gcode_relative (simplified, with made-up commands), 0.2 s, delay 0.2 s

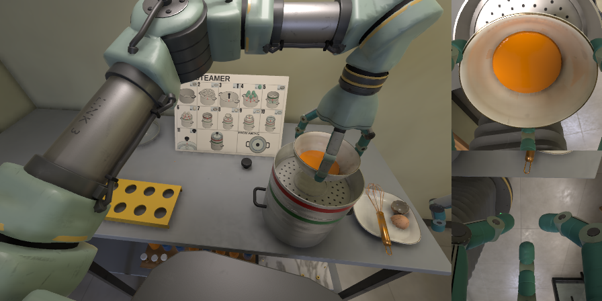R 350 -346 217, 0 0 -100, -36 -93 0, 30, tips 0 -23 146, 20 12 146, -20 12 146. L 446 -114 271, 0 1 -100, 29 -96 -2, 123, tips 0 73 147, 59 -33 147, -60 -32 147. Base. Head 14 44. Camera 105 17 569, 69 17 -70, 24 -97 0

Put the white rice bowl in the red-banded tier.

T1 G91 G1 X0.0 Y0.0 Z0.0 A0.0 B0.0 C0.0 S30.5
T2 G91 G1 X-0.3 Y0.3 Z-12.6 A0.0 B0.0 C0.0 S107.6
